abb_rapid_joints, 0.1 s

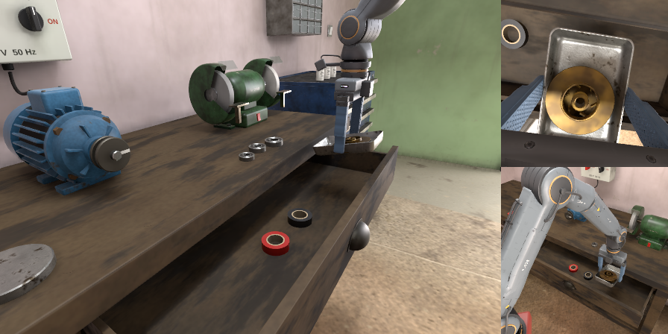R joints -32 30 108 0 41 -14, 521 298 171, 1 1 -100, 71 -71 0, 109. Torso joints 632. Camera -143 657 409, 91 -13 -39, -16 -99 -5
MoveAbsJ [-31.8,30.5,108.0,0.5,40.6,-13.6], vmax, fine, tool0;
g_MoveTo 109.1;
Set_torso [631.5];

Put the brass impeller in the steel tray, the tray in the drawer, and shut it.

MoveAbsJ [-31.8,31.5,108.1,0.5,39.5,-13.6], vmax, fine, tool0;
g_MoveTo 93.0;
